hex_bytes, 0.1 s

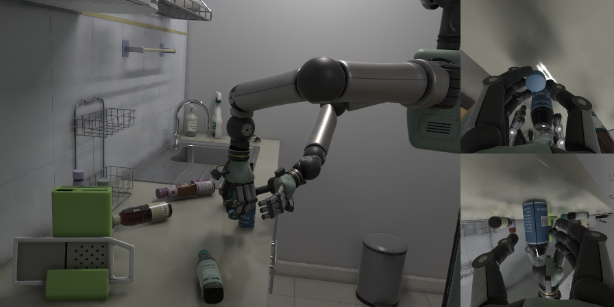R 103 434 1237, -73 38 -57, 61 -1 -79, 64, tips 0 -42 145, 23 39 147, 0 39 147, -23 39 147. L 40 428 1164, 0 100 0, -67 0 74, 30, tips 0 22 145, 23 -16 145, 0 -26 147, -23 -16 145. Base. Camera 502, 1 22 97, 100 -6 0

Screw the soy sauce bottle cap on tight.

7ED7FF8528008008008E680080E8008007ED8008007ED8008007ED8007FD8017228027FA5B5E2C80080C7FF8007EA8078007E4807800800800800800800
